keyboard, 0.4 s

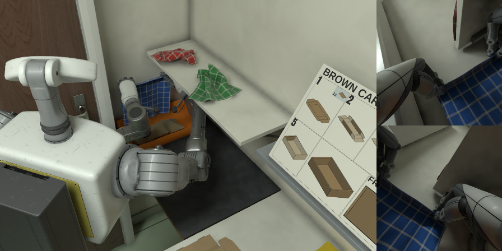R -112 864 1404, -55 28 78, -16 -96 23, 0, tips 17 43 136, 26 56 136, 6 54 135, -11 52 132. L -269 864 1312, -34 47 82, 18 88 -43, 0, tips 17 -43 136, 25 -54 136, 6 -52 135, -11 -51 131. Base. Camera 1108, 0 64 77, 100 1 0

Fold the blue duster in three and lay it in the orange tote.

R> f3 L> f3 s1
